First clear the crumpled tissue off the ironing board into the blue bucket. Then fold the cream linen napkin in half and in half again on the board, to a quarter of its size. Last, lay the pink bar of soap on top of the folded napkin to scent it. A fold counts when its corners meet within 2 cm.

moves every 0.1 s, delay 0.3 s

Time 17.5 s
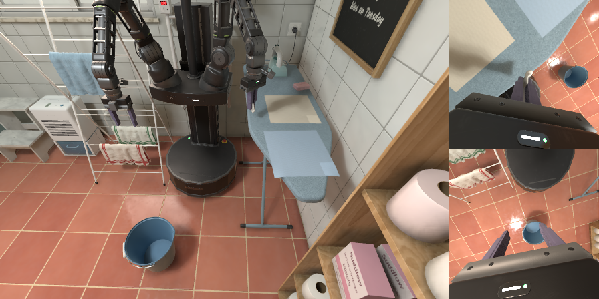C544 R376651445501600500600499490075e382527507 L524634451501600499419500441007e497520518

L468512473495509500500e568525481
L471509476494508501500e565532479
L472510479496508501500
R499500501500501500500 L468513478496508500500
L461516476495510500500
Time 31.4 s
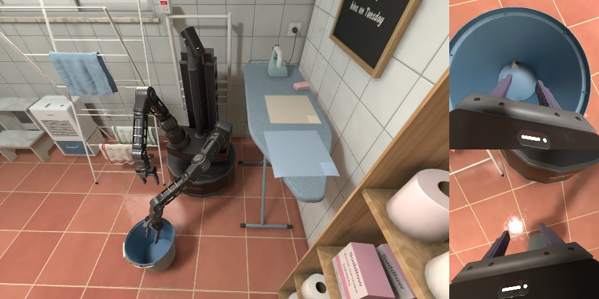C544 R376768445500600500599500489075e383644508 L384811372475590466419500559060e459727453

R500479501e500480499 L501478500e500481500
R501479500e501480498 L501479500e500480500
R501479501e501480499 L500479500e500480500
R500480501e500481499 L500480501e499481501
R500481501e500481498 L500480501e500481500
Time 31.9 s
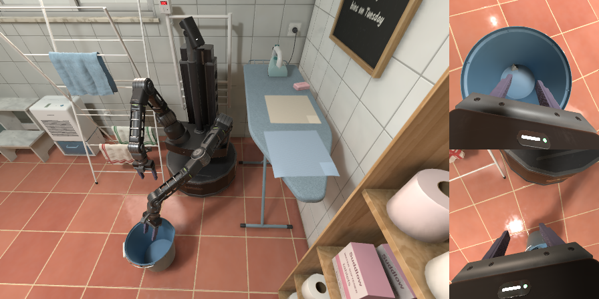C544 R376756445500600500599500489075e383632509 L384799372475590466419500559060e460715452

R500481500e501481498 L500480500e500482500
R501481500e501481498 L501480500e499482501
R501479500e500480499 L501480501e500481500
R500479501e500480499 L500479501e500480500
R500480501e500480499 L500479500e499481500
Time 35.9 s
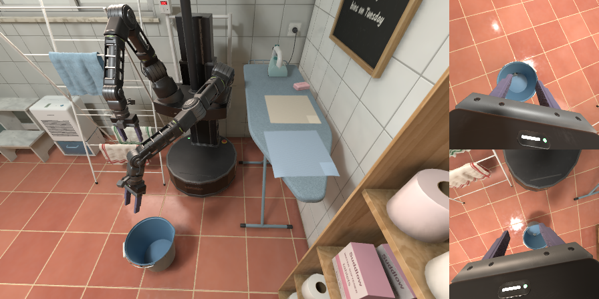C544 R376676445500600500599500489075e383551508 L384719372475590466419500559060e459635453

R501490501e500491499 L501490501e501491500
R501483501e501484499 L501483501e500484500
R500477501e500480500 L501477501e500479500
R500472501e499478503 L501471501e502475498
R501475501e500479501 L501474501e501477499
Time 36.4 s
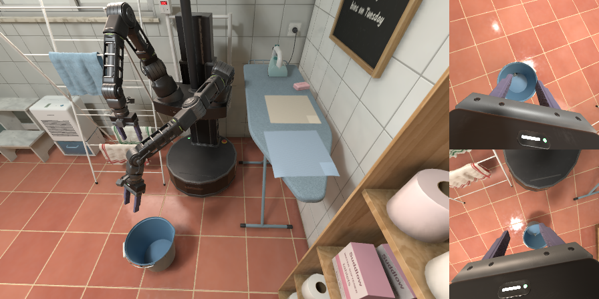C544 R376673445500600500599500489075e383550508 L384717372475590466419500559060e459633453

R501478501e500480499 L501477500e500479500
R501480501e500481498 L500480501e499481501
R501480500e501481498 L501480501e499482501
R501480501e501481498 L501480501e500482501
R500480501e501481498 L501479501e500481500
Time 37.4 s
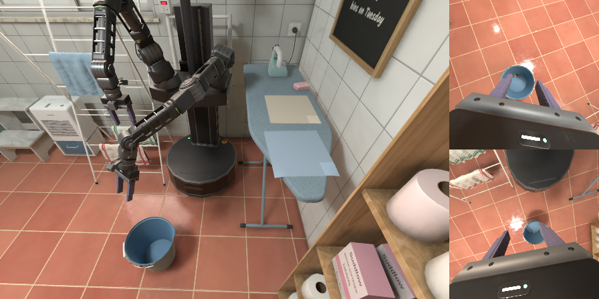C544 R376650445500600500599500489075e383527509 L384693372475590466419500559060e460610452

hold
hold
hold
L508494505500499500530
L518488509501497500500
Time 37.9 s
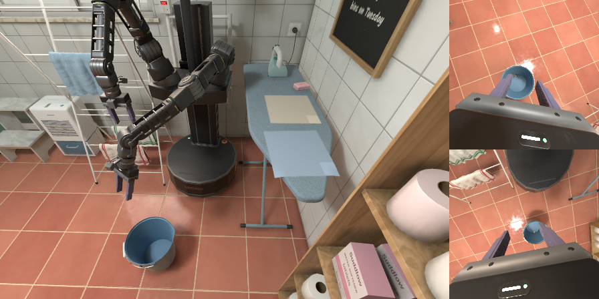C544 R376649445500600500599500489075e383524508 L384692372475590466419500559060e459607453

L531481513502494500500
L539476519504493499500
L544474521505492499500e547467490
L545474522505492499500e545469495
L545473522505492499500e542469500
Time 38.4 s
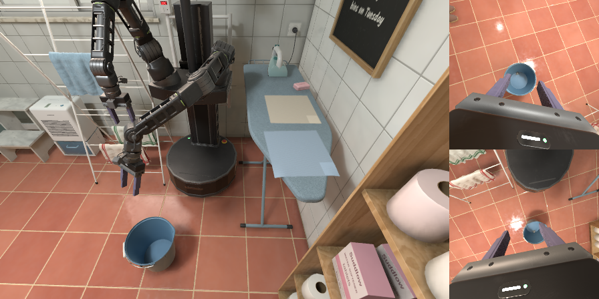C544 R376649445501600500599500489075e383524508 L391687375477591465416499555068e471598447

L545473522505492498500e539470504
L544473522505492499500e538472507
L544473522505491499500e536471511
L544474522504491499500e534472514
L544473522504492499500e534472517
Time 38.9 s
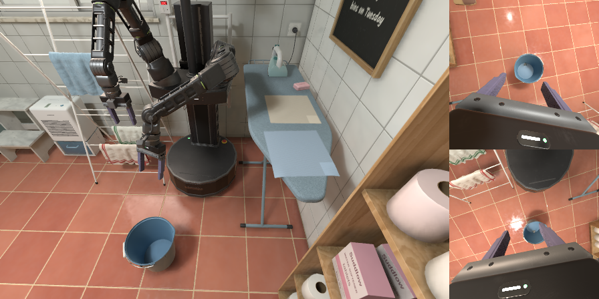C544 R376648445500600500599500489075e383524508 L417672388484594470408497540090e495580445

L545473522505492498500e532474519
L544473522505492498500e530475522
L543473522505491499500e529475525
L544473522505491499500e527475528
L544474522505492499500e525476530
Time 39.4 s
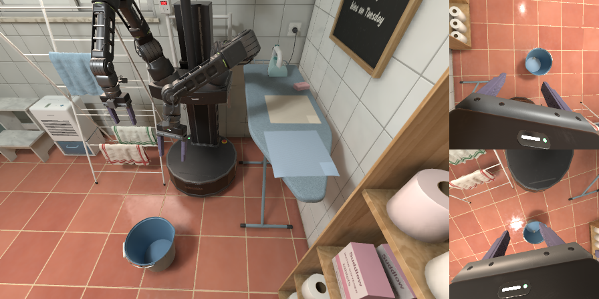C544 R376649445500600500599500489075e383524508 L441658399490596475403497525090e515564454

R501499500500499500487 L544475522505492499500
R508498498500496500500 L545477523505491499500
R518497495499493500500 L545478524505491499500
R530494492499489500500 L546479524505492499500e512477540
R538493489499486500500 L546481524505492499500e507478541
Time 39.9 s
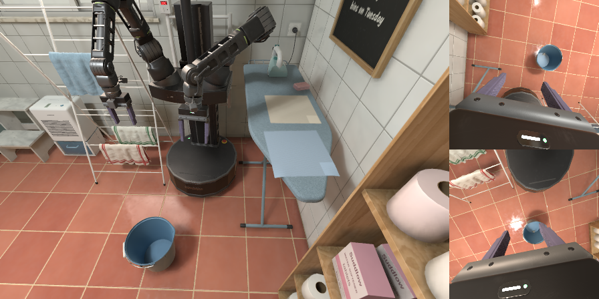C544 R377648445500600500600500491074e383524508 L465645411495598481400497509090e530550471

R543492487499483499500 L547483524505491499500e500476543
R544492487499483499500 L546484524504491499500e491475543
R539493489499485499500 L541486523504492499500e480473539
R535493491499486499500 L536489521504493499500e459469532
R534493491498487498500 L534492521503493499500e434467526
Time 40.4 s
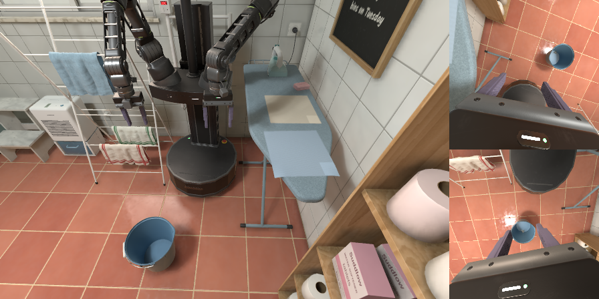C544 R393646439501600499599499513062e389524506 L488636422499599488400498494090e534536494

R538493492498485498500 L539492523502491499500e431474521
R543492492499483499500 L545490524501490500500e451486517
R546491492499483499500 L547492525501489501500e473494513
R546491493498483499500 L547495526501489501500
R546491495498482499500 L547497527502489500500
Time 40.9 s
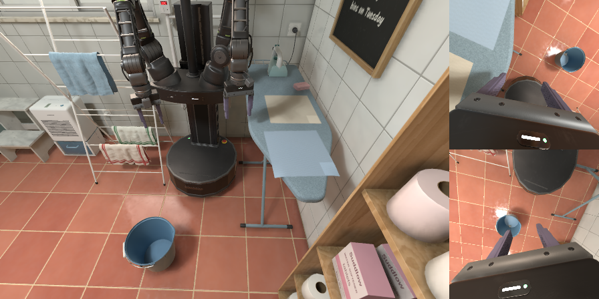C544 R416642433503600497590498543062e395525503 L512630435502600494403500476090e509520511

R546491496499482499500 L547499528502488500500
R546491496499483499500 L547501528502488500500
R546491498499483499500 L547502527501489500500
R546490499498483498500 L546503527501489500500
R546490500498483498500 L546504528502489500500
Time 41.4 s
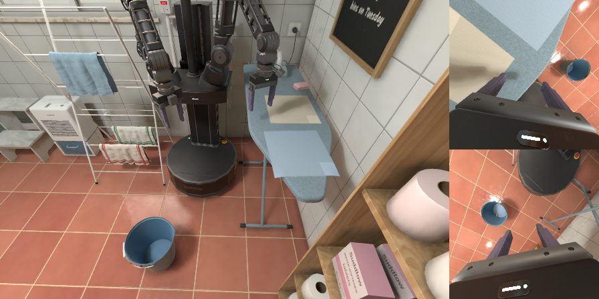C544 R440637430505600497573499568062e404528498 L536629448500600495409498458090e501518516

R546490502499482499500 L546505528502489500500
R546491502499482499500 L545506527501489500500
R544491502498484499500 L544506527501490499500
R539491502499485499500 L540505525501491499500
R530493502499489499500 L530503519501493500500
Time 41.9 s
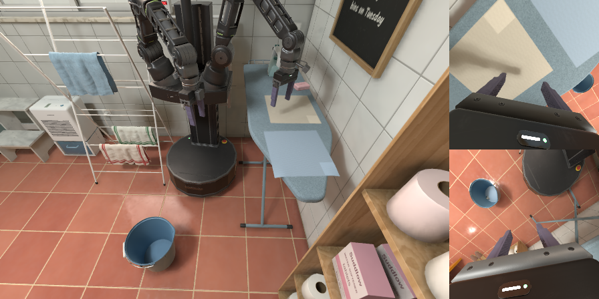C544 R468632429508600497544499590062e414533494 L564632464499600498421498438090e509519514

R518496502499493499500 L518502512501495500500
R508497501 L507500505
R501498501500499499500 L501499502
R499499501
hold
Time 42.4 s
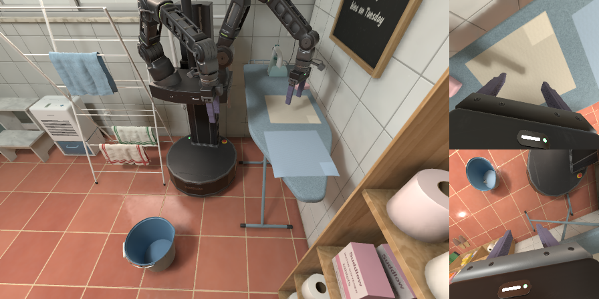C544 R484629430509600497524500597062e423539491 L580634473499600500430499428090e520523513

hold
hold
R498499501
R497499501
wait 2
L499499501
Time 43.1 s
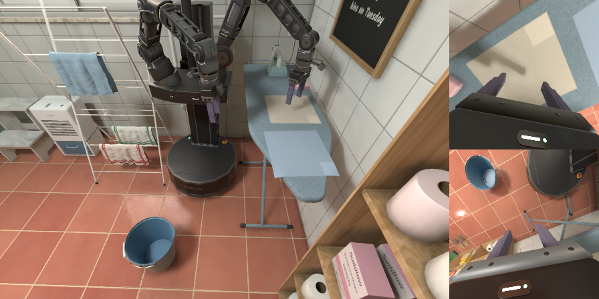C544 R485629430510599498523500597062e423539491 L581634473500600500430500428090e520523513

hold
L498503501
L498510501
L499516501
L498520502
L498518502
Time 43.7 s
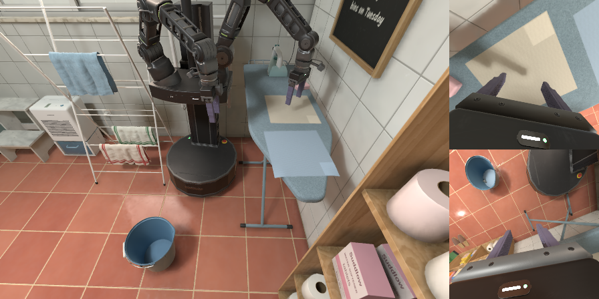C544 R484629430510599497523500597062e422538491 L581635473500600500430500428090e520523513

L499513501
L499509501
L499508501
L499505501
hold
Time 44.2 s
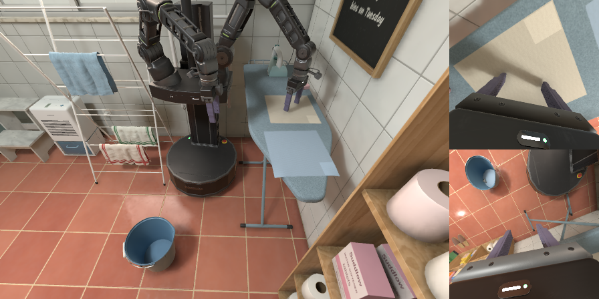C544 R485629430510599497523500597062e422538491 L580645474500600500430500428090e525525513

L499502501
hold
hold
L499504501
L499505501
L499506501
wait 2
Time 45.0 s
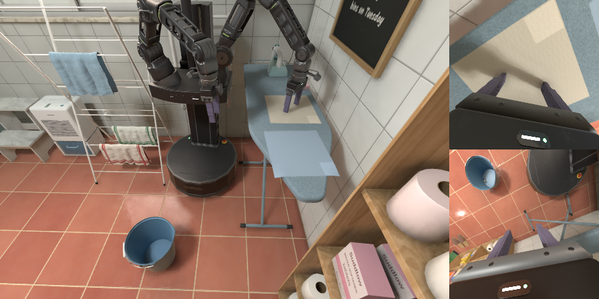C544 R484629430510599497523500597062e422539491 L580646474500600500430500428090e526526513

L497505500499503500500
L494504500499506500500
L490503499500510500500
L486503498500514501500
L484503498500516501500
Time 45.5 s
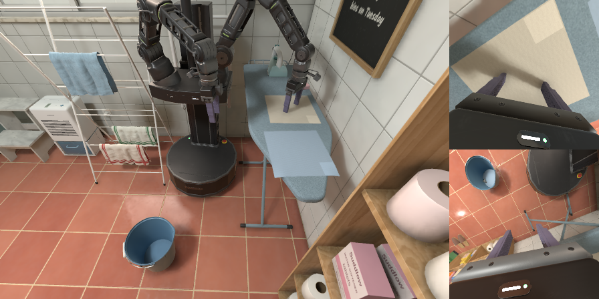C544 R485629430510599497523500597062e422539491 L580646474501600500429500430090e526525513

Re504500502 L485503498500515500500
L488503499500511500500
R500500501 L490502500500508501500
L493497501
L496490501500502500497
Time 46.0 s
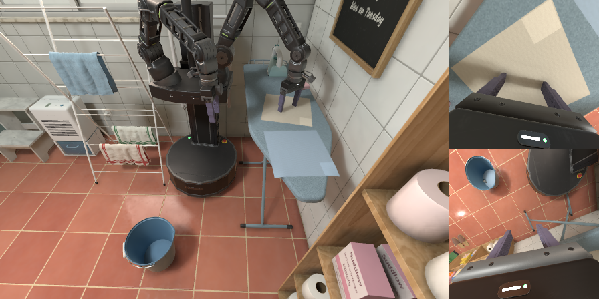C544 R484629430510599497523500597062e423538492 L575646472501600500415500447090e523524513

L499479501
L499473501e483493499
R499499501 L499477501
L499484501
L499492500
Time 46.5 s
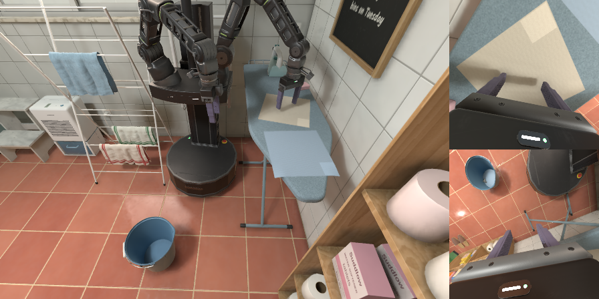C544 R485629429510600498523500597062e423539492 L573640472500600500411500453089e519522514

hold
hold
L500499501500500500503
hold
R504499503500499499500 L497499506500500500497
R512500507500496498500 L494500514501500501500
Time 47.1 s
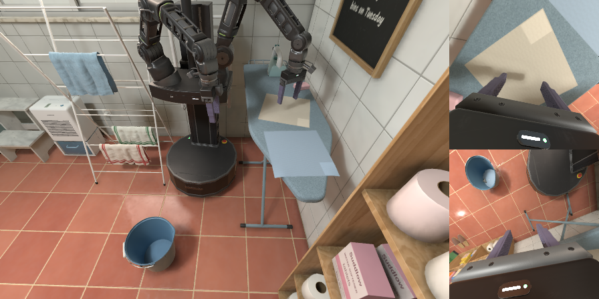C544 R485629429510600497523500597062e423538492 L573635472500600500412500453087e514521513

R523500512500491497500 L489500524502500501500
R535501516500487496500 L484501535503500501497
R542501519501485495500 L480501544504500502500
R545501521501484494500 L479501547505500503497
R546502521501483494500 L479501546505500503500
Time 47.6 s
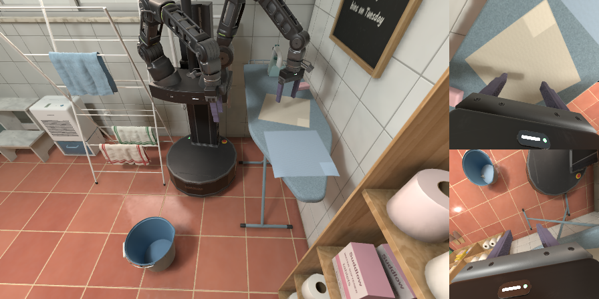C544 R490629432512599498517499599062e425539492 L571635478499600501411500453084e511520514

R546502521500483494500 L480501545505500502497e479498499
R545503521500484494500 L483501538504500502500e483499498
R545505521501484493500 L487501527503500502497
R544507520501484493500 L492500516
R542509519500484494500 L496499507501500500497
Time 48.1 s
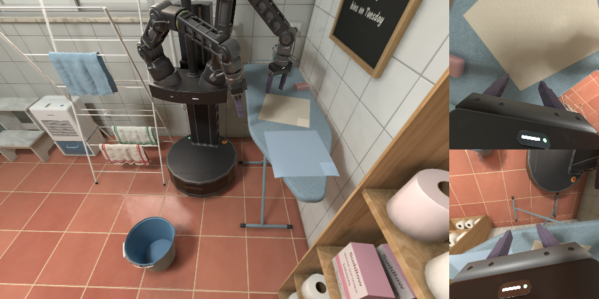C544 R515630443521598505486498599062e434548489 L560636502495599509411500453076e498518515

R535509517500487495500
R525507512501491496500 L499500501501500500497
R514504506500494497500
R505501503 L500499500500500500497
R500499502
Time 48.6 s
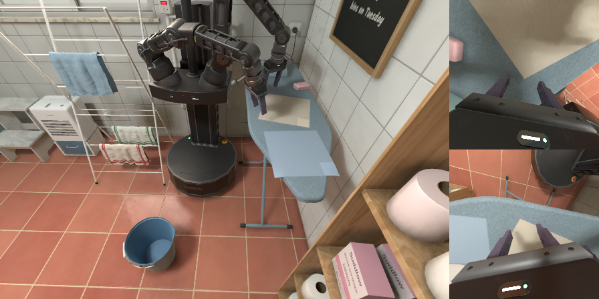C544 R538635453528595514458499591062e448564489 L556636509494599511411500454070e494518516

L499499501
hold
R499504499
R498512498
R498517498
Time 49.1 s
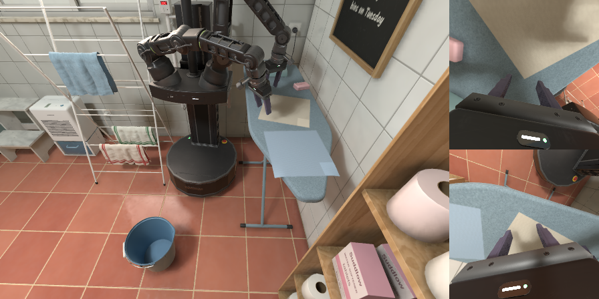C544 R542636455529594516453500588062e450569489 L557636509494599512411500454064e495518515

R498517499500501500500
R498515499
R498512500
R498508500
hold
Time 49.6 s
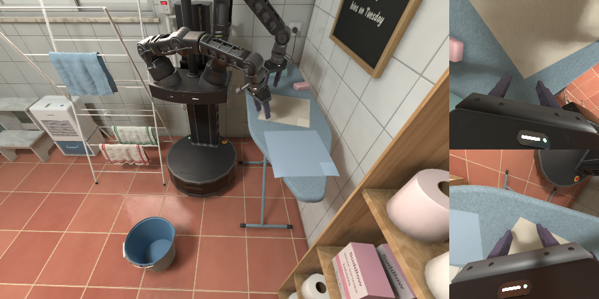C544 R542642454530594516453500588062e450571488 L557636509494599512411500454064e494518515

R499504501
hold
hold
R499504501500500500493
hold
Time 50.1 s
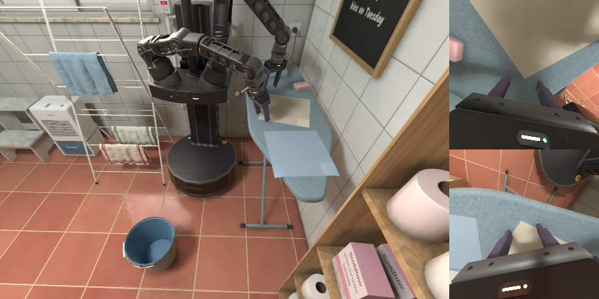C544 R542645453530594516454500589062e450572488 L557636509494599512411500454064e495517515

hold
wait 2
R499504501500500500497
R499504501500500500493
hold
R500504501500500501494
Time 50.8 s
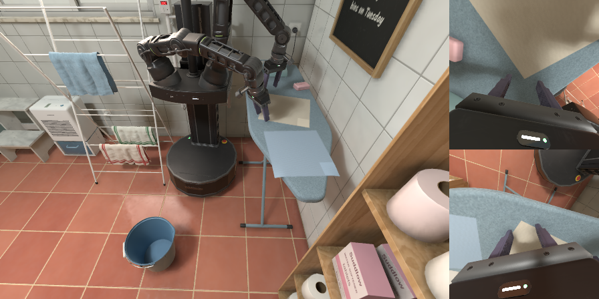C544 R542645453530594516454500589056e450572488 L557636509494599512411500454064e495518515

hold
R499504502500500500500
hold
R499504502500500500493
hold
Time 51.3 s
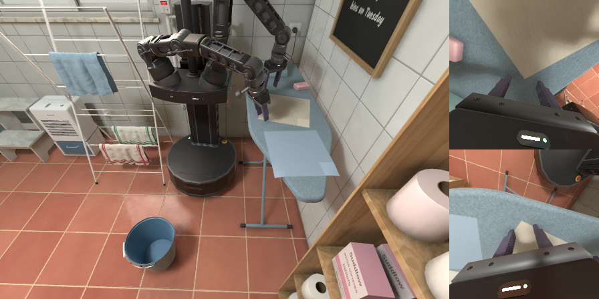C544 R542645453530594515454500589046e451573488 L557636509494599512411500454064e495518515

R500504502500500500497
hold
R500504502500500500493
hold
R500504502500500500495
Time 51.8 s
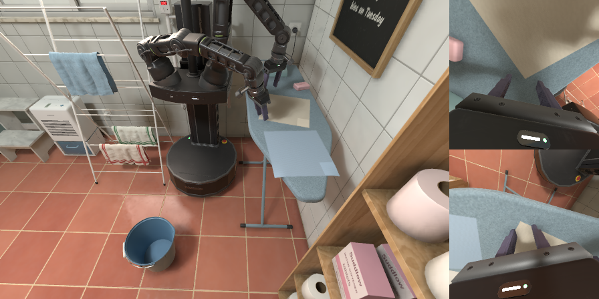C544 R542645453530594516454500589039e450572488 L556636509494599512411500454064e495518515

hold
hold
hold
R500504502500500500493
hold
R501504502500500500496
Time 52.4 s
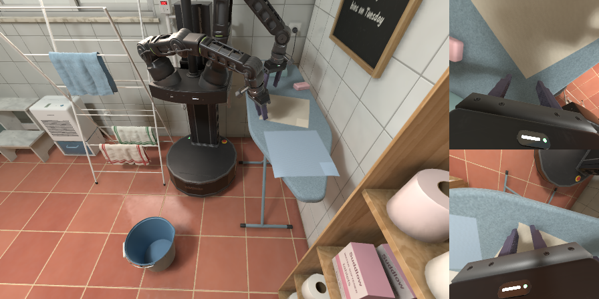C544 R542645453530594515454500589031e450572488 L557636509494599512411500454064e495518515

hold
hold
hold
R501504501500500499493
hold
R501504502500500500494
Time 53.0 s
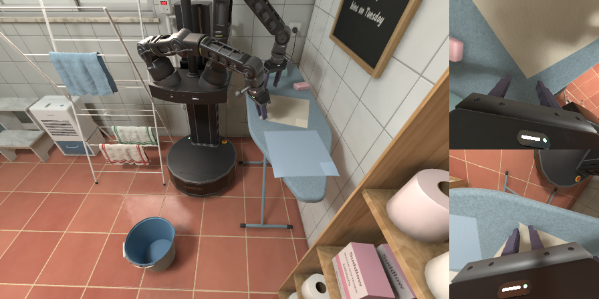C544 R542645453529594515454500589024e451572488 L557636509494599512411500454064e495518515

hold
hold
hold
hold
hold
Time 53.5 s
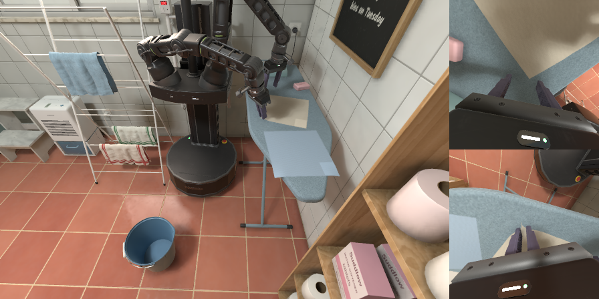C544 R542645453529594515454500589013e451572488 L557636509494599512411500454064e495518515

R499499501500500500500
hold
R500499500500500500503
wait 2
R499500501500500498504
R499501501500500498494
hold
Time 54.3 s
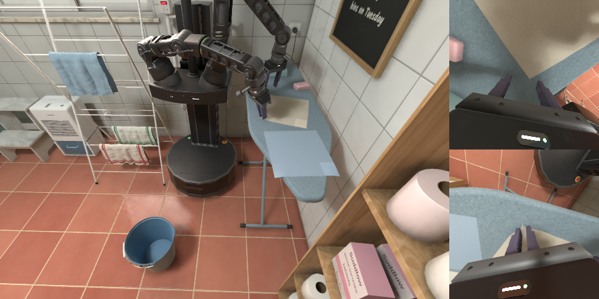C544 R542645453529595515454500589013e451573488 L557636509494599512411500454064e494518515

hold
R500501500500500499495
hold
R500501499500500500497
hold
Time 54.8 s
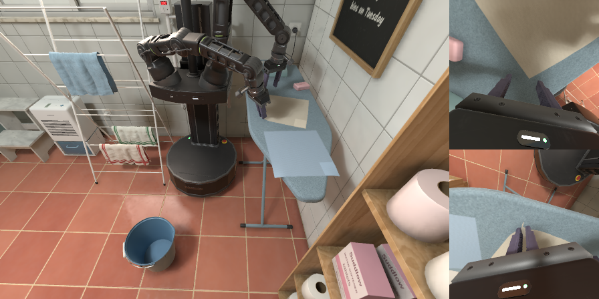C544 R542645454530594516454500589010e450571488 L556636509494599512411500454064e495518515

hold
hold
R499501500499500499497
hold
hold
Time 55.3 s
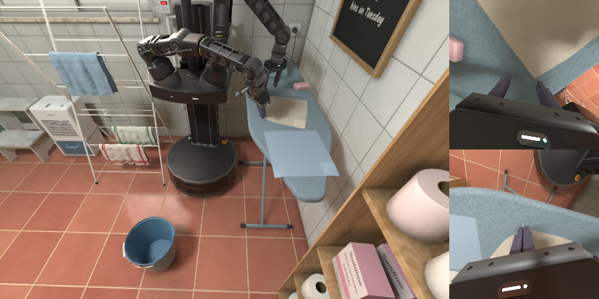C544 R542645454530594516454500589002e450572488 L557636509494599512411500454064e495518515

R499501500500500500504
hold
hold
R499495498
R499489496
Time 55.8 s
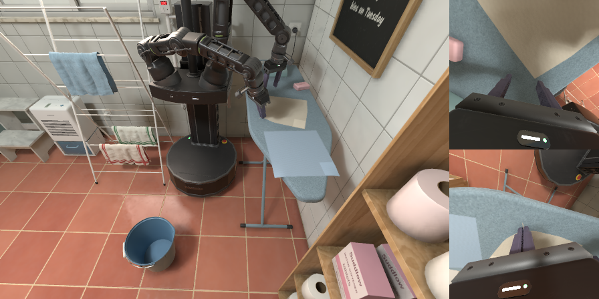C544 R542645454531594516454500589002e450571488 L557636509494599512411500454064e495518515

R499485496
R499487498
R499492500
hold
R498499501
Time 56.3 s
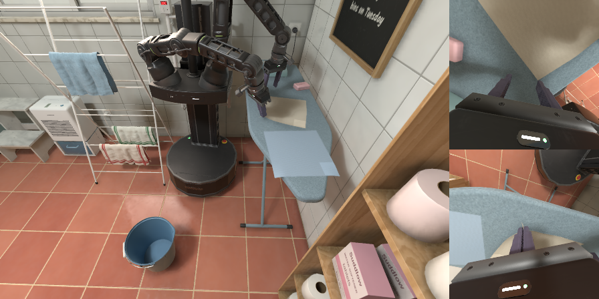C544 R542642452531594516454501589002e450572488 L557636509494599512411500454064e494518515

hold
hold
hold
hold
hold
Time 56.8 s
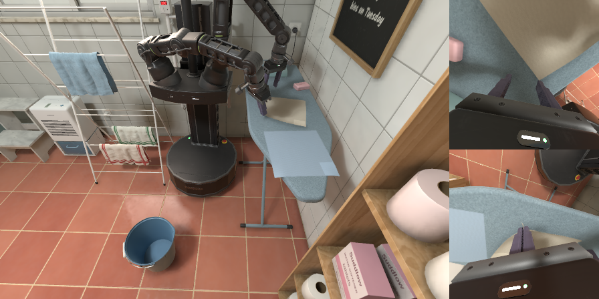C544 R542640452531594516454500589002e450571488 L557636509494599512411500454064e494518515

hold
L495501497501498501500
L491504493503496502500
L486507489504495502500
L483508487505493503500
L485506488504494503500
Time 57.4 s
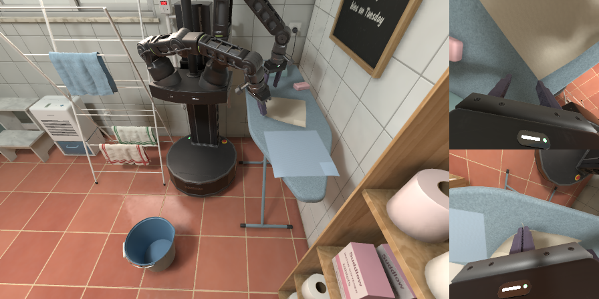C544 R542640452531594516454500589002e450571488 L556636509493599513412500453064e495518515

L490504492503496502500
R499499501 L494502497
hold
hold
hold
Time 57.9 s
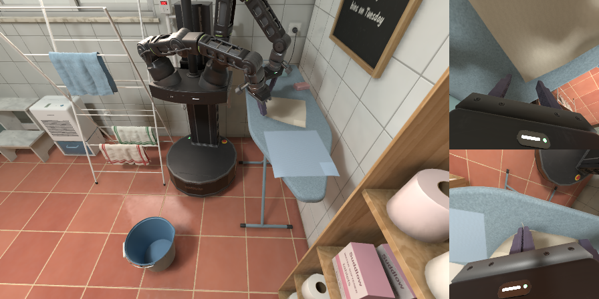C544 R542640451531594516454500589002e450571488 L549640503487597520417500444064e499518514

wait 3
L500506500
L500512500
L500513500
L499511500500500500493
R499499503 L499506500
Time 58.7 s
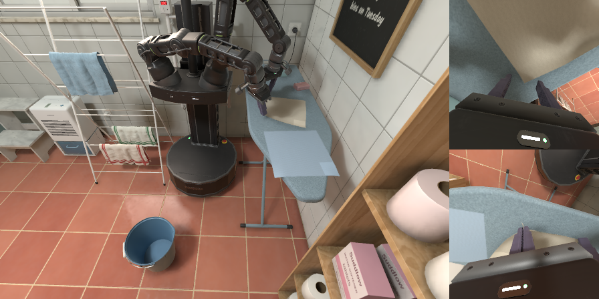C544 R542640451531594516454500589002e450572488 L549641502487597520417500444064e500518513

R500499505
R500499506
R500499505 L500502501500500500493
R500499505 L500502500
R500500506 L500502500500500500493
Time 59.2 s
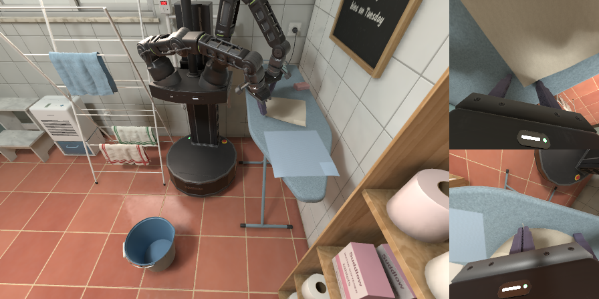C544 R542640452531594516454500589002e450571488 L549646502486597520417500444063e504519513

R500499506
R501499505 L500502500499500499493
R501499505
R500500505 L500502500500500500493
R500499505 L500502500
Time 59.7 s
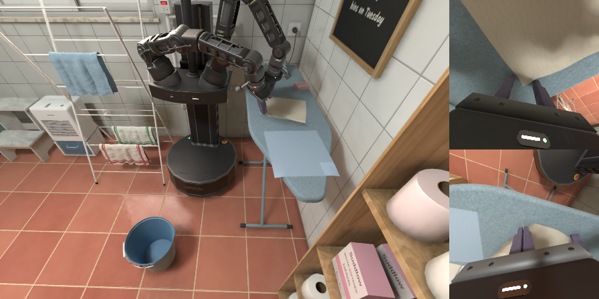C544 R542640455531594516454500589002e449568489 L549646502486597520417500444048e505519513

R500499505 L500502500500500500493
R500499504
L499502499499500500493
hold
L498502499500500500493
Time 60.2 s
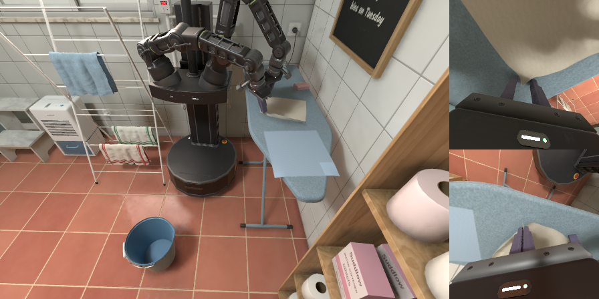C544 R543640457531594516454500589002e449567489 L549646502486597520417500444032e505519513

hold
L499502500500500500493
hold
L501502501499500500495
hold
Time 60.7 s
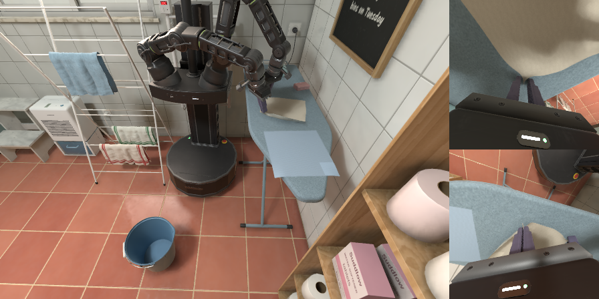C544 R543640458531594516454500589002e449566490 L549646502486597520417500444019e505519513

L499502500500500500497
hold
L498502499499500500497
hold
hold
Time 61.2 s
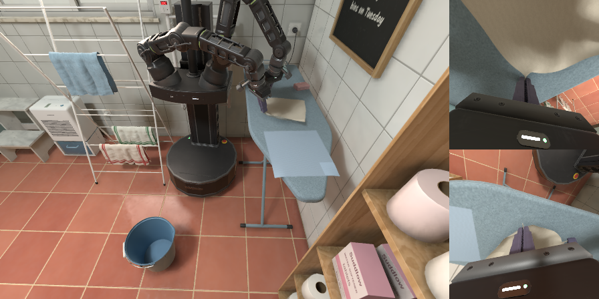C544 R543640458531594516454500589002e449566490 L550646502487597520418500443002e505519513

L498502499500500500504
hold
hold
hold
hold
